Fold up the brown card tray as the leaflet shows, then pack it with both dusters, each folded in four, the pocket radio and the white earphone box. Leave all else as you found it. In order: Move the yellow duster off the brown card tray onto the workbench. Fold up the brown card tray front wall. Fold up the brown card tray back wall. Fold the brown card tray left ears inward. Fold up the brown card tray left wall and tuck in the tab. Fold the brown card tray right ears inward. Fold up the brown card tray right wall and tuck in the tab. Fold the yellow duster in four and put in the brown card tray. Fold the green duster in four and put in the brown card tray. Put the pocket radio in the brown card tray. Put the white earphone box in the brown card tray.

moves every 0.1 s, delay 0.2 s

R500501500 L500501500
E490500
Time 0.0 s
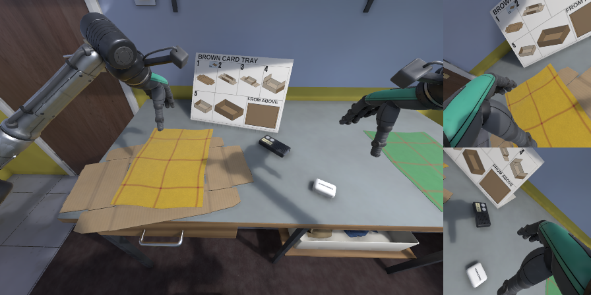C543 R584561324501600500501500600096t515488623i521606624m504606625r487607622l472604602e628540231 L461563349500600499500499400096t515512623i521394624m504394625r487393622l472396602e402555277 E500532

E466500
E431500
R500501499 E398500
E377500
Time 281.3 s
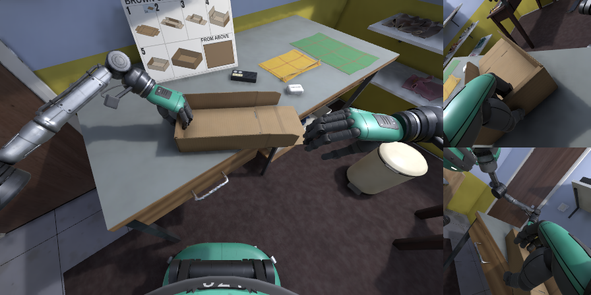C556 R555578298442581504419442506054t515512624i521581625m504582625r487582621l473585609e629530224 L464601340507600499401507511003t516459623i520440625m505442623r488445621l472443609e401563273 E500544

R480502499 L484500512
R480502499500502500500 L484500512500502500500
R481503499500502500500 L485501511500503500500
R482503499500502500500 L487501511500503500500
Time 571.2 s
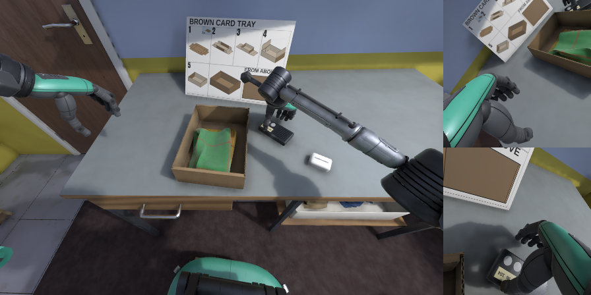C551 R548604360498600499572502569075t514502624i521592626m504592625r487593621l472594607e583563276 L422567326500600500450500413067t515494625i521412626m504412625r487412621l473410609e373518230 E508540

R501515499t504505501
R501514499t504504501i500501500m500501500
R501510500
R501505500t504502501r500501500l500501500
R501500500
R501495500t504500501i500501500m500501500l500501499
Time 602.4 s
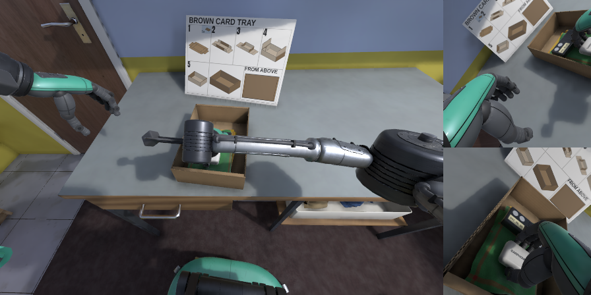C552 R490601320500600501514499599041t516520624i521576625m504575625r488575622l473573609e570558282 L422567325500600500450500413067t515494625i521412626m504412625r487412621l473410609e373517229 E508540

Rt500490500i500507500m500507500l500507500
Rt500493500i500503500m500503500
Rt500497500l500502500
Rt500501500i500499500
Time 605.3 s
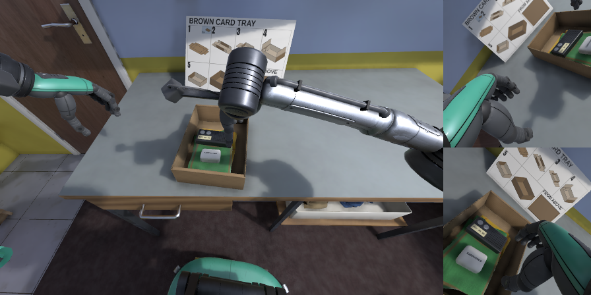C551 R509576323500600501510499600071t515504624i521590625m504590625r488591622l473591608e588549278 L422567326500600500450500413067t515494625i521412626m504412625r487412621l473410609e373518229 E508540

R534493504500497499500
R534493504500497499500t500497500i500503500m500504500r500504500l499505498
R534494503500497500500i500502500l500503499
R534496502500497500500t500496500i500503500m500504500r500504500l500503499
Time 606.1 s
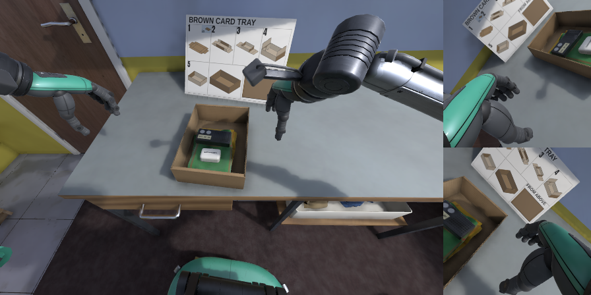C552 R537571325500600501501499600086t515496624i521597626m504597625r487598622l472598606e610545261 L422567325500600500450500413067t515494625i521412626m504412625r487412621l473410609e373517229 E508540

R533497500500497500500i500502500
R532498500500497500500t500497500i500503500m500504500r500504500l500503498
R532498501500497500500l500502499
R532498501500497500500t500497499i500503499m500503500r500503500l500503499
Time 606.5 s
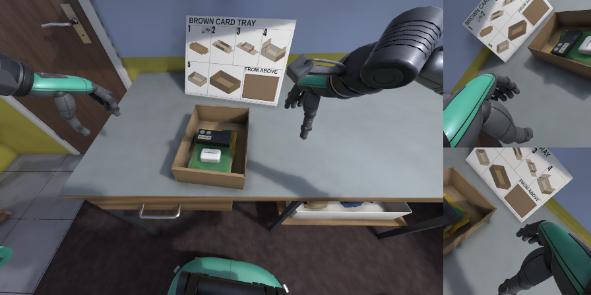C551 R550569325500600501496499600094t515492624i522602625m504601625r487602622l472601604e618543250 L422567325500600500450500413067t515494625i521412626m504412625r487412621l473410609e373518229 E508540

R531498500500497500500m500503500
R528498500500497500500t500497499i500503499m500504500r500503500l500502499
R524498500500497500500
R518499500
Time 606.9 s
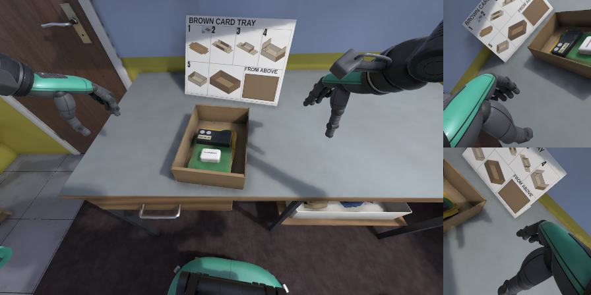C552 R563568325500600501492499600096t515489623i521602626m504605625r487605622l472602603e622541240 L422567325500600500450500413067t515494625i521412626m504412625r487412621l473410609e373518229 E508540

R513500500500499500500
hold
R502501500
hold
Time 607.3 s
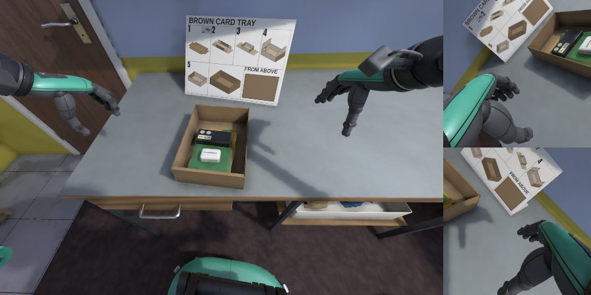C552 R569567325499600501490499599096t515488623i522606624m504607625r487607622l472604602e624540236 L422567325500600500450500413067t515494625i521412626m504412625r487412621l473410609e373518229 E508540

hold
R500501500
hold
hold
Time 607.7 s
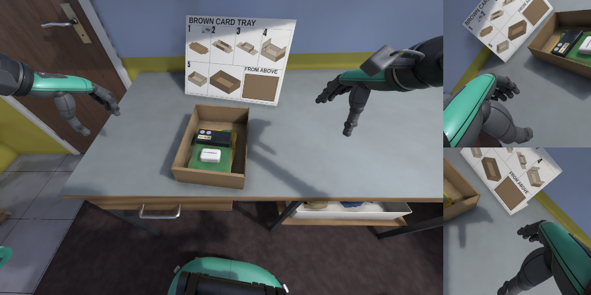C552 R569567325500600501490499599096t515488623i522606624m504607625r487607622l472604602e624540236 L422567325500600500450500413067t515494625i521412626m504412625r487412621l473410609e373518229 E508540

hold
hold
hold
hold
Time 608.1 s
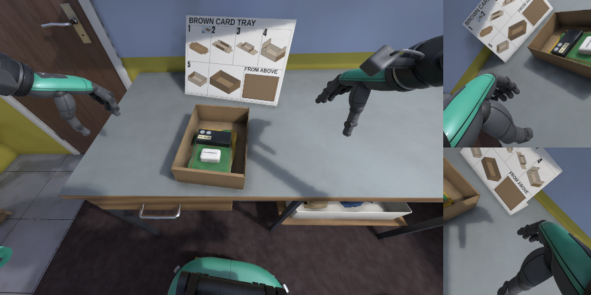C552 R569567325500600501490499599096t515488623i522606624m504607625r487607622l472604602e624540236 L422567325500600500450500413067t515494625i521412626m504412625r487412621l473410609e373518229 E508540

done
